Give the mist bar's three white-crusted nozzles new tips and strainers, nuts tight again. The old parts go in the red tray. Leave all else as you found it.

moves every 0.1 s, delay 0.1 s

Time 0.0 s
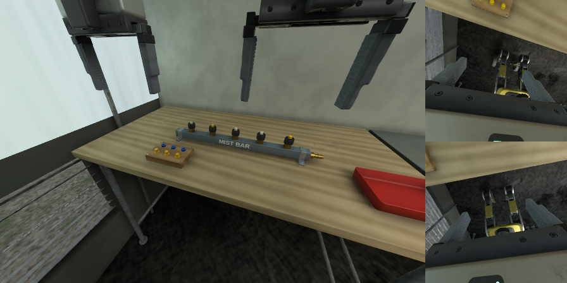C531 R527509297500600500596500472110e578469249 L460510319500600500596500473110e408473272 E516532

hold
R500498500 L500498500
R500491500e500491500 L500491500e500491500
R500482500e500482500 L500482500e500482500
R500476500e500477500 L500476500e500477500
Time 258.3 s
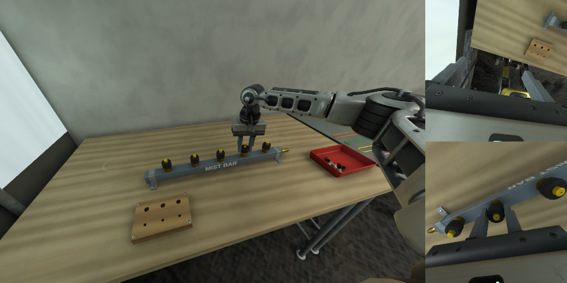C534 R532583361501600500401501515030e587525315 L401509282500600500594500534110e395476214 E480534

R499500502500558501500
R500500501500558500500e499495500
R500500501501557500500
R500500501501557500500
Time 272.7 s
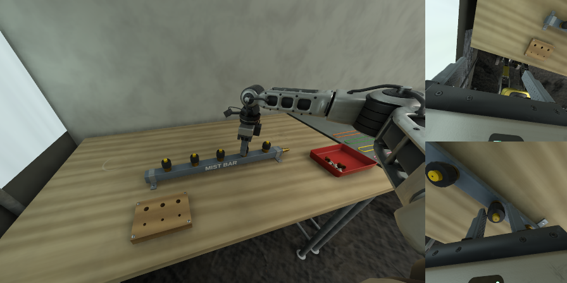C534 R532584361500600500523500597040e586524314 L401508282500600500594500534110e395476214 E480534

R500500500500448500500
R500500500500447500500
R500500500501447500500
R500500500501447500500
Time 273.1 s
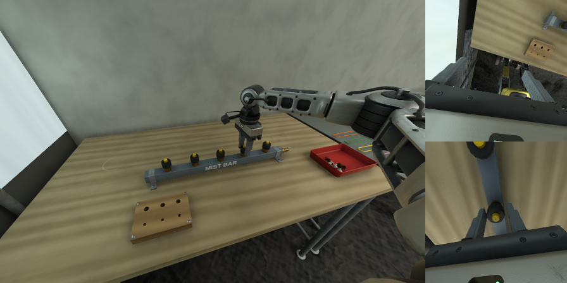C534 R532584361500600500450500587040e587525314 L401508282500600500594500534110e395476214 E480534

R500500500500447500500e501498499
R500500500500447500500
R500500500500447500500
R500500500500447500500
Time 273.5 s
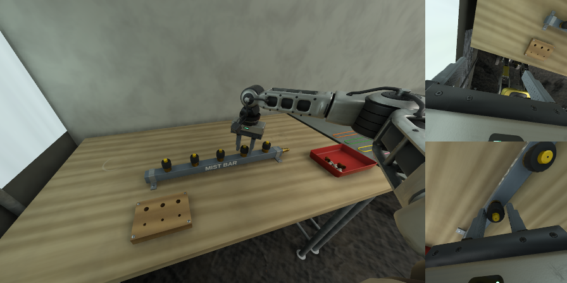C534 R532584361500600500404500527040e587525314 L401508282500600500594500534110e395476214 E480534

R500500500500447500500
R500500500500447500500
R500501500500447500500
R500500500500447500500e501498499
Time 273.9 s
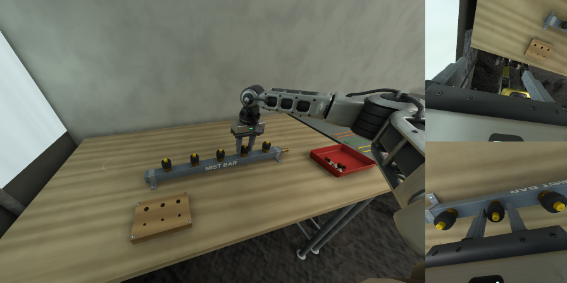C534 R532584361500600500412500452040e587526315 L401508282500600500594500534110e395476214 E480534

R500500500500447500500
R500499500500447500500
R500500500500450500500
R500500500500468500500
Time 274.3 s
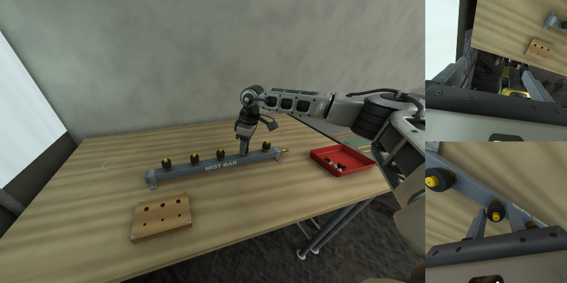C534 R532584361500600500470500405040e587526315 L401508282500600500594500534110e395476214 E480534

R500500500500491500481
R500500500500519500500
R500500501500541500500
R500500500500550500500e501497499
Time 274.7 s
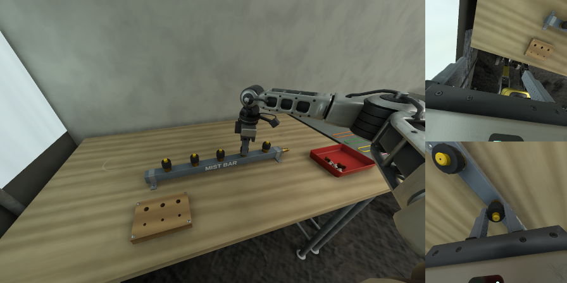C534 R532584361500600500469500405030e587526315 L401508282500600500594500534110e395476214 E480534

R500500500500552500500
R500500500500552500500
R500500500500552500500
R500500500500552500500
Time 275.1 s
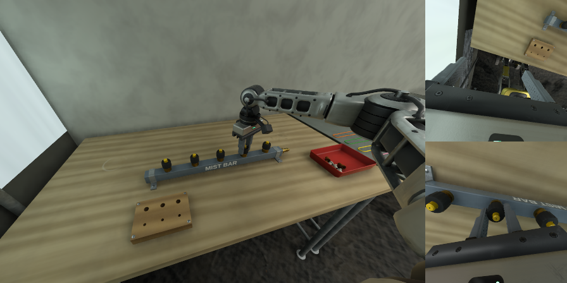C534 R532584361500600500412500452030e587526314 L401508282500600500594500534110e395476214 E480534

R500500500500552500500
R499500500500551500500e499495500
R499500500500550500500
R499500500500545500500
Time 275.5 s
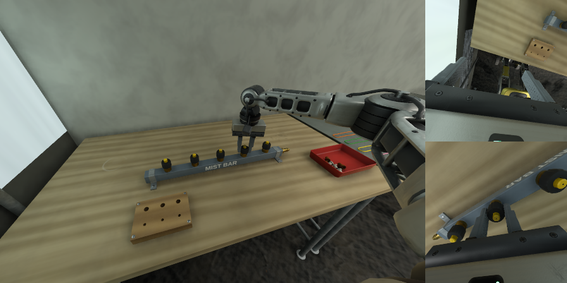C534 R532584362500600500403500524030e587524314 L401508282500600500594500534110e395476214 E480534

R499500500500539500500
R499500499500536500500
R498500499500535500500
R499500501500523500500
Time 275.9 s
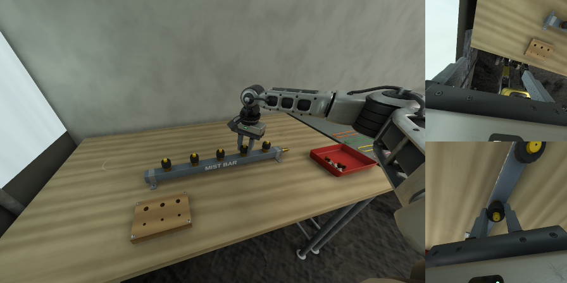C534 R532584361500600500429500571031e587524314 L401508282500600500594500534110e395476214 E480534

hold
R499500501500503500500
hold
hold
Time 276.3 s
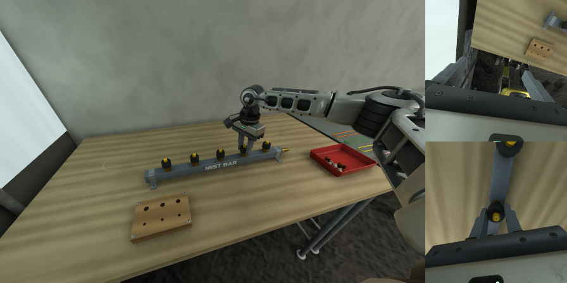C534 R532584361500600500440500580031e586524315 L401508282500600500594500534110e395476214 E480534

R499500501500500500519
hold
hold
hold
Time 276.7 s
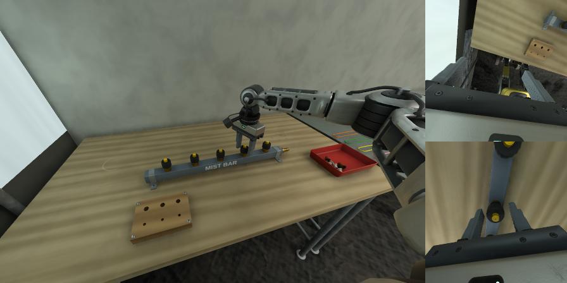C534 R532584362500600500440500580050e586524315 L401508282500600500594500534110e395476214 E480534

R501499499
R501492500
R500483500
R500476500
